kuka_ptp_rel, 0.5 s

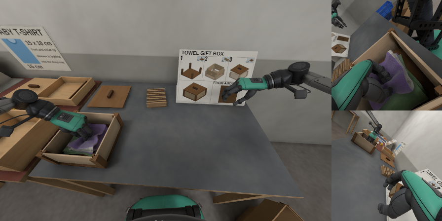R joints 81 74 -80 81 144 -69 -84, 506 -323 142, 9 34 -94, 24 91 35, 43, tips 15 18 124, 24 76 125, 6 76 125, -10 40 66, -22 39 60. L joints 70 81 -78 98 120 -73 -90, 401 348 45, 0 4 -100, 12 99 4, 11, tips 14 -34 124, 24 -59 125, 6 -60 124, -10 -43 56, -22 -42 51. Torso joints 237. Base. Head -3 40. Camera 140 -6 488, 67 -3 -74, -4 -100 0

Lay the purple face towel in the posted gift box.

R: PTP_REL {A1 -0.11, A2 0.10, A3 0.02, A4 -0.16, A5 0.21, A6 -0.15, A7 -0.29}
R: GRIP(42.8)
L: PTP_REL {A1 0.07, A2 0.09, A3 0.03, A4 0.40, A5 -0.16, A6 0.09, A7 0.35}
L: GRIP(52.4)
L: SET_thumb({thumb_x 0.0, thumb_y 28.1, thumb_z 3.1})
L: SET_index({index_x 0.3, index_y -24.9, index_z 1.9})
L: SET_middle({middle_x 0.3, middle_y -23.4, middle_z 2.9})
L: SET_ring({ring_x 0.2, ring_y 1.8, ring_z 9.2})
L: SET_little({little_x 0.2, little_y 2.2, little_z 5.4})
